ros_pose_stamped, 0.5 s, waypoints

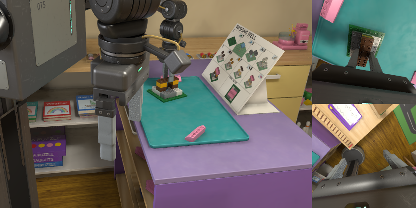R 449 -370 1149, 0 0 -100, 0 -100 0, 110. L 319 558 862, 0 0 -100, 77 -64 0, 31. Base. Camera 610 -821 1437, -21 87 -45, 96 26 5
right_pose: {position: {x: 0.4492, y: -0.3704, z: 1.1495}, orientation: {x: -1.000, y: 0.000, z: 0.000, w: 0.001}}
right_gripper: {position: 0.1100}
left_pose: {position: {x: 0.3185, y: 0.5583, z: 0.8625}, orientation: {x: 0.906, y: 0.422, z: 0.003, w: 0.000}}
left_gripper: {position: 0.0308}
base: {forward: 0.0000, left: 0.0000, turn_left: 0.000}

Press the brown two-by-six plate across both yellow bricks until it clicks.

right_pose: {position: {x: 0.4509, y: -0.3680, z: 1.1502}, orientation: {x: -1.000, y: 0.000, z: 0.001, w: 0.000}}
left_pose: {position: {x: 0.3186, y: 0.5584, z: 0.8623}, orientation: {x: 0.907, y: 0.422, z: -0.001, w: 0.001}}
left_gripper: {position: 0.0458}
base: {forward: 0.0001, left: 0.0000, turn_left: -0.001}
